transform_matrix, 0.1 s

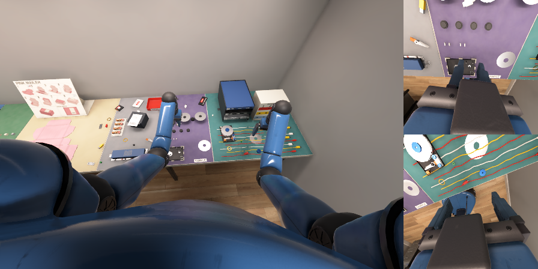R 568 -291 241, 0 0 -100, 0 -100 0, 94. L 601 252 196, 0 0 -100, 7 -100 0, 33. Base. Camera 99 9 922, 52 7 -85, 14 -99 0
right matrix: 1.000 0.000 -0.001 0.568 0.000 -1.000 0.000 -0.291 -0.001 0.000 -1.000 0.241; gripper: 0.094
left matrix: 0.998 0.069 -0.002 0.601 0.069 -0.998 -0.001 0.252 -0.002 0.001 -1.000 0.196; gripper: 0.033
base: 0.000 0.000 0.000

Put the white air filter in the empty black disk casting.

right matrix: 1.000 0.000 0.000 0.568 0.000 -1.000 0.000 -0.291 0.000 0.000 -1.000 0.241
left matrix: 0.998 0.068 -0.001 0.601 0.068 -0.998 0.000 0.252 -0.001 0.000 -1.000 0.196
base: 0.000 0.000 0.002
